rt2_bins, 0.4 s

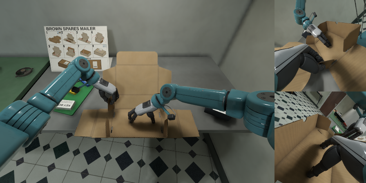R 508 -26 816, 1 2 -100, 5 100 2, 94, tips 15 -8 124, 21 102 126, 6 101 125. L 582 134 874, 0 1 -100, 4 100 1, 0, tips 15 -39 124, 21 -52 124, 4 -54 125. Base. Head 0 45. Camera 144 0 1378, 71 0 -70, 0 -100 0

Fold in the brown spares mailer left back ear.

0 128 128 128 128 128 128 1 128 128 128 128 128 128 128 128 128 117 124 124 127 122 141 255 128 128 128 128 128 128 128 128 128 128 128 128 128 128
